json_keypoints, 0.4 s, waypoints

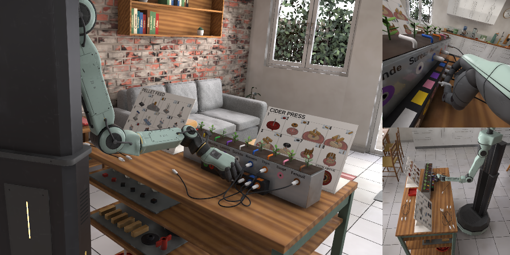R 414 -501 880, 23 -42 -88, -55 -80 24, 0, tips 17 42 128, 26 66 132, 8 54 75, -13 52 67. Base. Camera -909 -567 1468, 94 18 -28, 20 -98 5
{"arm": {"points": [386.3, -450.4, 985.8, 419.1, -492.9, 878.0, 408.2, -509.0, 882.9], "thumb": [17.0, 42.4, 128.5], "index": [25.8, 65.6, 132.4], "middle": [8.4, 54.3, 75.2], "ring": [-13.4, 51.8, 67.3]}, "base": [0.0, 0.0, 0.000]}

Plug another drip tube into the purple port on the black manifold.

{"arm": {"points": [382.3, -431.3, 995.5, 414.9, -473.7, 887.6, 404.0, -489.7, 892.5], "thumb": [24.7, 61.4, 118.5], "index": [29.1, 46.6, 118.9], "middle": [8.4, 53.9, 74.9], "ring": [-13.3, 51.1, 67.2]}, "base": [0.2, 0.0, 0.001]}
